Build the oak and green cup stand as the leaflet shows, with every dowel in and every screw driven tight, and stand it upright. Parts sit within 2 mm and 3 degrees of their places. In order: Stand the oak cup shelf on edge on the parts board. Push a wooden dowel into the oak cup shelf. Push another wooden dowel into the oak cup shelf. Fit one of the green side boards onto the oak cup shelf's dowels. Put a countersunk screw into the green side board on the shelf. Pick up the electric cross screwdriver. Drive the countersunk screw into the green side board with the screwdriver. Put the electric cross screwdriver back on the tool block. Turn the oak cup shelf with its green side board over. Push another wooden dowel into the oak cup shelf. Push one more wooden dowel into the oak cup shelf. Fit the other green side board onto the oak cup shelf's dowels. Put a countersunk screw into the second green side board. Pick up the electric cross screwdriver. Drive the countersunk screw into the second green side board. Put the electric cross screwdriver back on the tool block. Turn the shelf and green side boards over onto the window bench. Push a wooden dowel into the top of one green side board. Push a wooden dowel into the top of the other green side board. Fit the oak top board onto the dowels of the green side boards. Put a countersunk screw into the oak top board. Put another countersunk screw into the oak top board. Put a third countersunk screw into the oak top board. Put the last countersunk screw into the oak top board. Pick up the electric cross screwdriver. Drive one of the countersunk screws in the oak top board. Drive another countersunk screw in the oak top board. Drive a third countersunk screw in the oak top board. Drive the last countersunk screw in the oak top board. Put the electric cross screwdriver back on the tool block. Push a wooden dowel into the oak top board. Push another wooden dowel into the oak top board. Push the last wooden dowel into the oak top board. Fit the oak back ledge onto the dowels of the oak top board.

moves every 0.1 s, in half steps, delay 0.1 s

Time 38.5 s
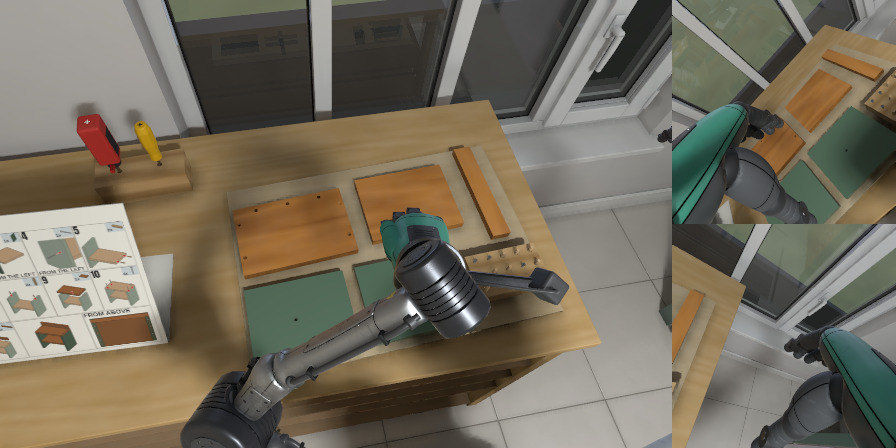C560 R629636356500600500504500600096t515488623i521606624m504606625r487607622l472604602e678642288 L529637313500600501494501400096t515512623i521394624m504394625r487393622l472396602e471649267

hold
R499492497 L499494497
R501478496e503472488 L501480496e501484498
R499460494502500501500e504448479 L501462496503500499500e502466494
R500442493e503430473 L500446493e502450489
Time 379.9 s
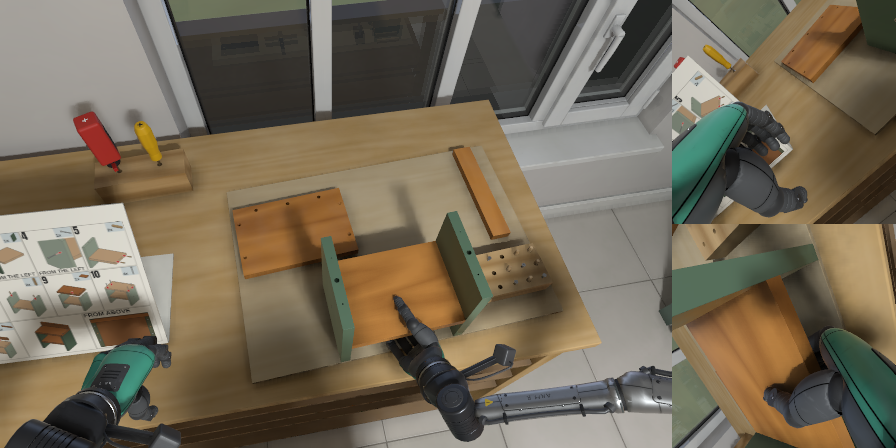C560 R528695321445501584528594517010t523535624i522563626m504558625r488553620l473555609e617631270 L438674284500600500497500400052t515487625i520420626m504420625r487420621l473417610e409642180

Rt499500499i500503500m500503500r500503500l500503500
Rt499500499i500503500m500503500r500503500l500503500
Rt498495500i500505500m500506500r500508501l500507500
Rt495488500i500509499m500511500r500511501l498515501
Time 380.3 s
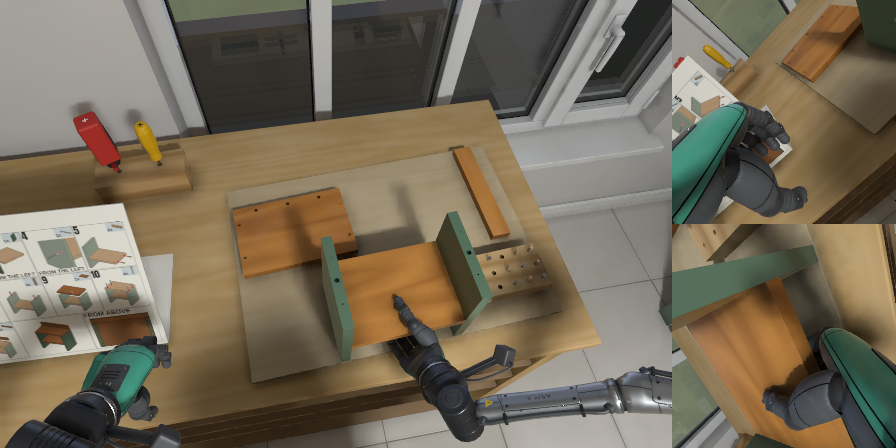C560 R529695321445501584528594517017t522532623i521567626m504562625r488556620l473558609e617631270 L438674284500600500497500400052t515487625i520420626m504420625r487420621l473417610e409642180

Rt492482500i500510499m500513500r500516501l499514501
Rt494487500i500506499l500513500
Rt497495501r500509500l501508500
hold
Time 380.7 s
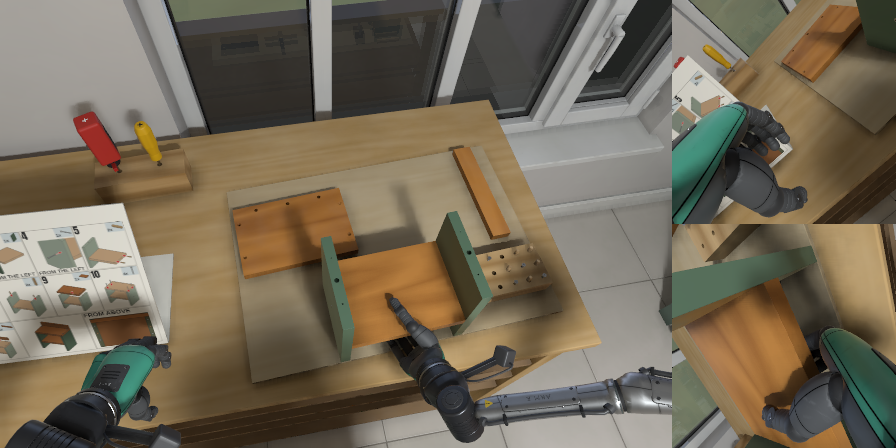C560 R529695321445501584528594517044t516517624i521577625m504575625r488572621l472573609e617631270 L438674284500600500497500400052t515487625i520420626m504420625r487420621l473417610e409642180

hold
Rt500501500
Rr500501500
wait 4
R500500500
hold
hold
R500500500
hold
R501500496499500502500
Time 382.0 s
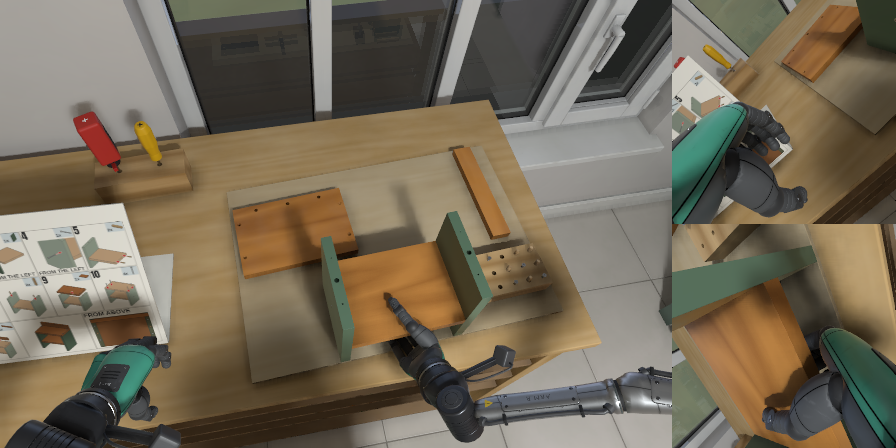C560 R528695321445501584528594517044t515517624i521577625m504576625r488577621l473578610e617631270 L438674284500600500497500400052t515487625i520420626m504420625r487420621l473417610e409642180

R508498469495504511500
R517496442490510522500e529506488
R521496428487514527500
R521494425487514527500
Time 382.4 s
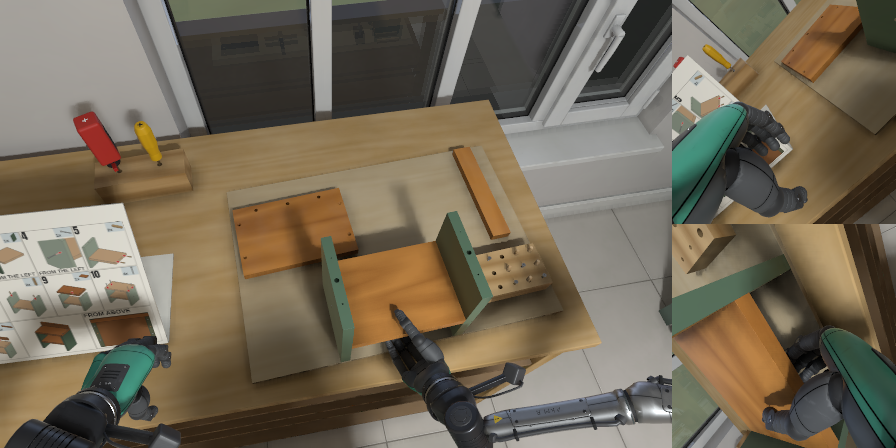C560 R531695313449500586519598511044t515517624i521577625m504576625r488577621l473578610e620632269 L438674284500600500497500400052t515487625i520420626m504420625r487420621l473417610e409642180

R519496427487512527500
R518496433488512526500
R511498457492508516500
R504498483
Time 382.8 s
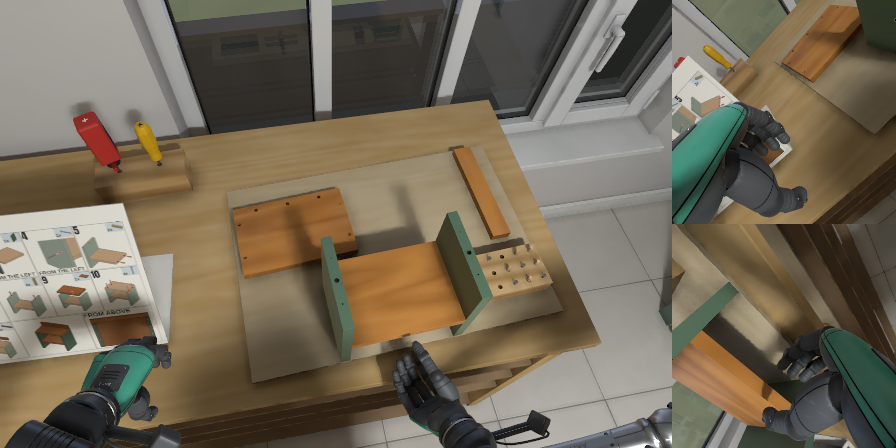C560 R535694299457500590501600501044t515517624i521577625m504576625r488577621l473578610e627635265 L438674284500600500497500400052t515487625i520420626m504420625r487420621l473417610e409642180

hold
R500500500500500500500
R500500500
Rt500497501i501504502m500502501r500499500
Rt500488501i501513502m500509501r500487496l501494499
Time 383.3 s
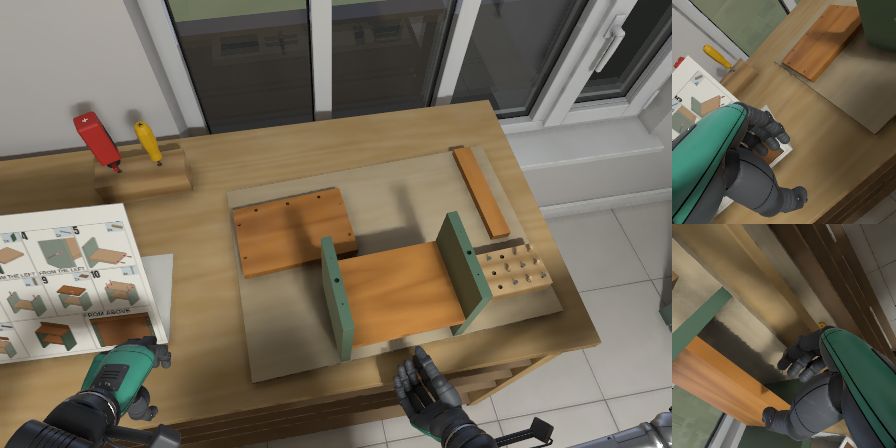C560 R536694298458500591500600500044t515517624i521577625m504576625r488577621l473578610e628636265 L438674284500600500497500400052t515487625i520420626m504420625r487420621l473417610e409642180

Rt500478500i502523500m501520501r501468477l503476491
Rt500475498i502522498m502525500r502466457l506461471
Rm502521499r502480454l505469457
Rt500491498i501507498r501494473l502486463
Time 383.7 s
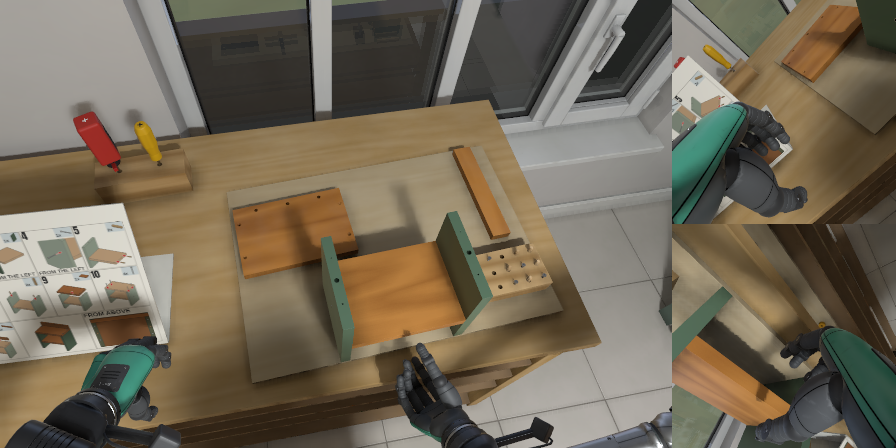C560 R536694298458500591500600500085t515497625i522599626m505595627r489546598l477552599e628636265 L438674284500600500497500400052t515487625i520420626m504420625r487420621l473417610e409642180

Rl500499479
Rr500500498l500501493
R503500499499502502500t500502501i500494501m500497500r500500495l500501497
R519500500493510510500t500508501i500488501m500492500
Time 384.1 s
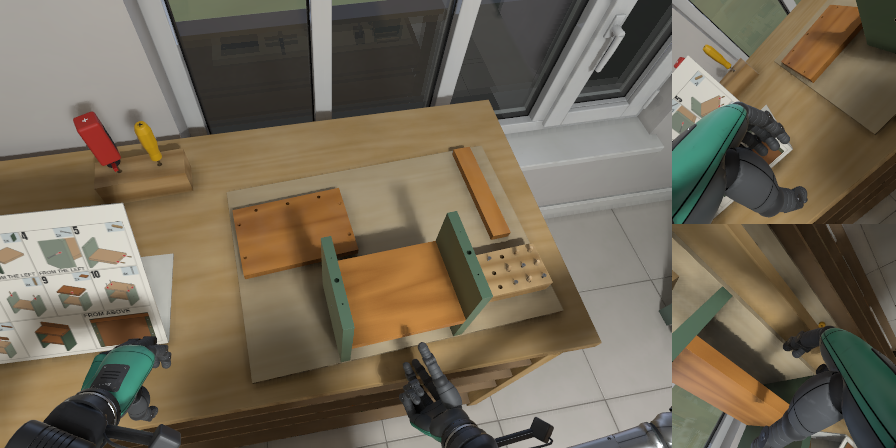C560 R536694298458500591500600500096t515488623i523606624m506606625r490540571l478539561e628636265 L438674284500600500497500400052t515487625i520420626m504420625r487420621l473417610e409642180

R539500502488522518500t500512501i500485501m500488500r500500497
R549500501484528521500t500513501i500488500m500488500
R551500502483528522500i500488500m500488500
R548498503485526523500i500488500m500488500
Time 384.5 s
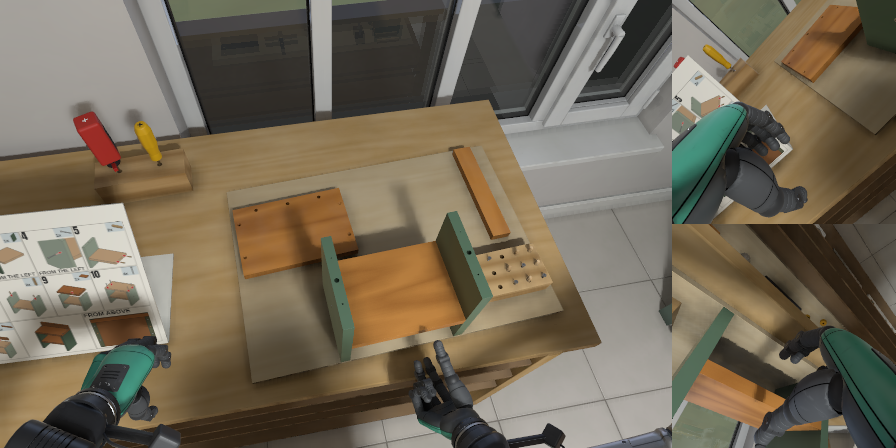C560 R543695299469504595489599493078t515499625i523590625m506595625r490540566l478539560e633637261 L438674284500600500497500400052t515487625i520420626m504420625r487420621l473417610e409642180

R548498503485528523500t500503498i500488500m500488500
R550498504483528522500t500508499i500488500m500488500
R550500504483528522500t500510500i500488500m500488500
R550500504483528522500t500511500i500488500m500488500
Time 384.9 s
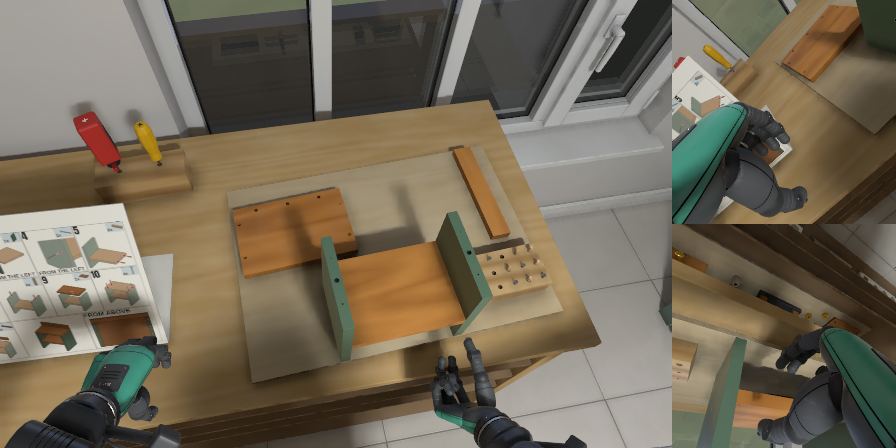C560 R553695300487512598471594485056t515507624i523575625m506580626r490540566l478539560e642638253 L438674284500600500497500400052t515487625i520420626m504420625r487420621l473417610e409642180

R550498504485528523500t500511500i500495500m500488500
R550498504485528523500t500511500i500495500m500494500
R548498503483528522500t500511500m500494500
R550498504484528521500t500511500
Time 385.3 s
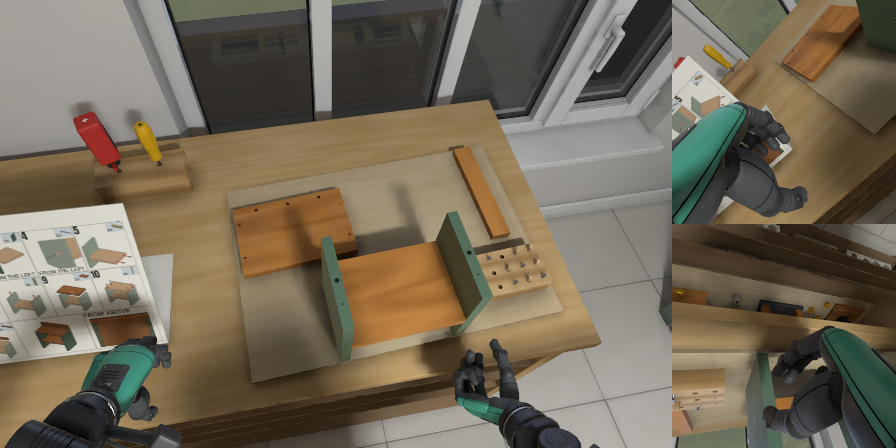C560 R565695300504523597452586482030t515520624i523565625m506566626r490540566l478539560e650638244 L438674284500600500497500400052t515487625i520420626m504420625r487420621l473417610e409642180

R551498507484526521500t500500499i500498500r500500499l501500499
R551498507485526523500t500501500i501500500r500501500l501500500
R551496507485528523500t500501500i500499500r500501500
R551496507483528522500r500500499l500500499
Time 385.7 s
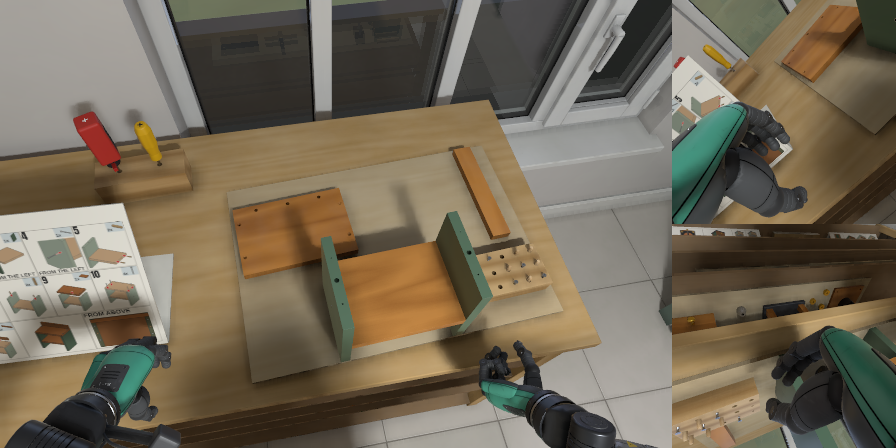C560 R576695301518537591436575483021t515526624i524562626m506562626r490540566l479539559e656637234 L438674284500600500497500400052t515487625i520420626m504420625r487420621l473417610e409642180

R548498507483528522500i500501500r500499500l500499500
R543498511484528521500t500503500i500501500
R534498518484528521500r500500501l500500501
R525498524483528522500
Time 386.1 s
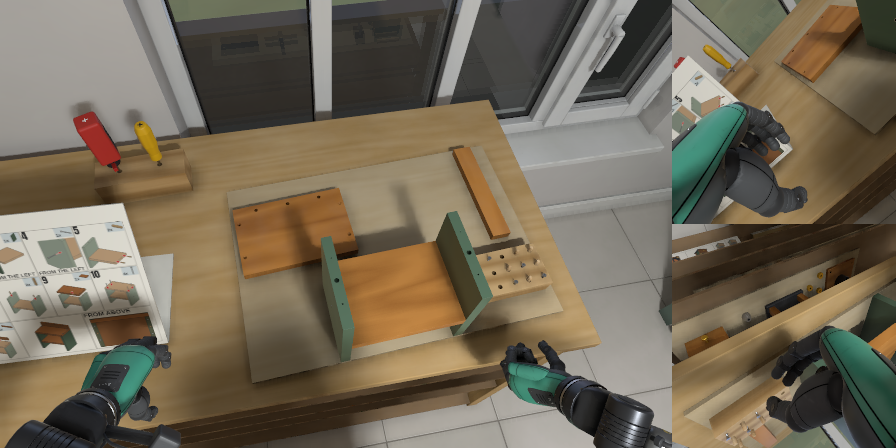C560 R586695303528551581422561489018t515529624i524562626m506562626r490540566l479539560e659637226 L438674284500600500497500400052t515487625i520420626m504420625r487420621l473417610e409642180

R516498530485528523500
R509498534485528523500
R503498540483528522500
R499498542483526522500
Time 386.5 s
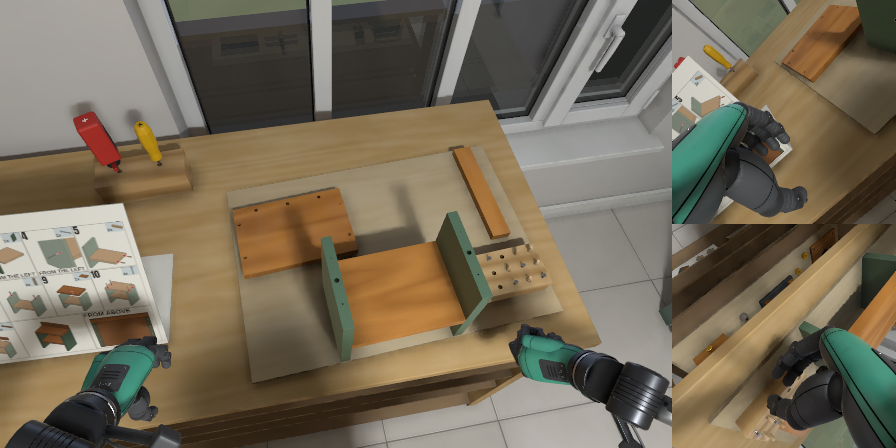C560 R590696308534565568412547499016t515531624i524563626m506562626r490540567l479539560e659636227 L438674284500600500497500400052t515487625i520420626m504420625r487420621l473417610e409642180

R496498543484526521500
R496498543486528522500e486486536
R498498544485528523500e484486532
R500496543485528523500
